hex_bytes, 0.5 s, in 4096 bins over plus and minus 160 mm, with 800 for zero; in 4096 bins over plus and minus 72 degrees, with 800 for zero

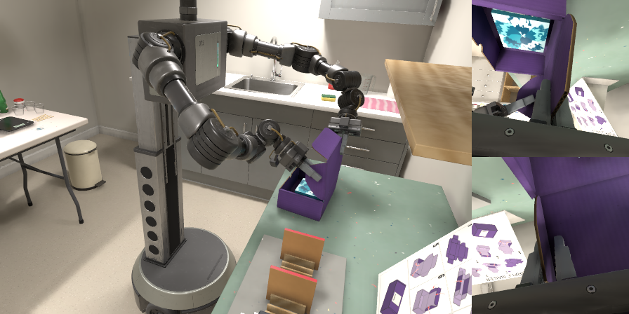R 281 474 835, 77 48 -41, 48 -1 88, 12. L 395 457 994, -26 70 -66, 88 -11 -46, 3. Base. Camera 1491, 2 45 89, 100 -5 0

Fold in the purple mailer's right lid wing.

7EA85580F9667F48F2E48800800800800800800FFF800800800
